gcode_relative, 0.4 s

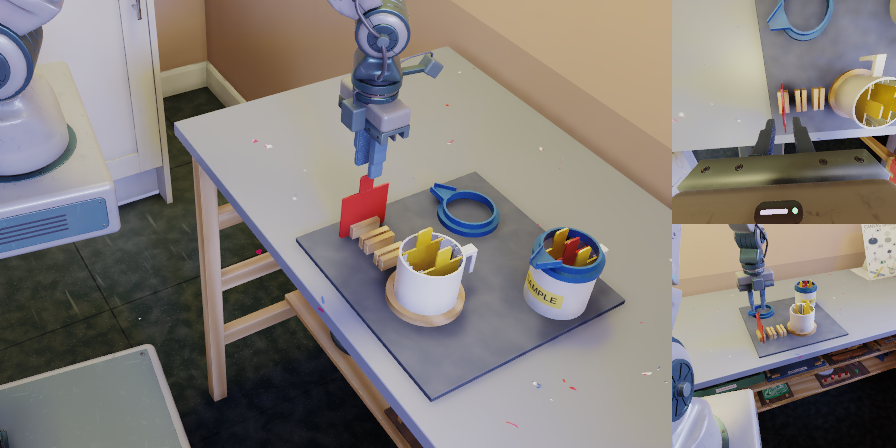R 526 -183 962, 0 0 -100, 13 -99 0, 24. Base. Camera 50 -1026 1687, 34 67 -66, 91 -41 6

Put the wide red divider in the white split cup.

G91 G1 X0.8 Y0.2 Z-18.9
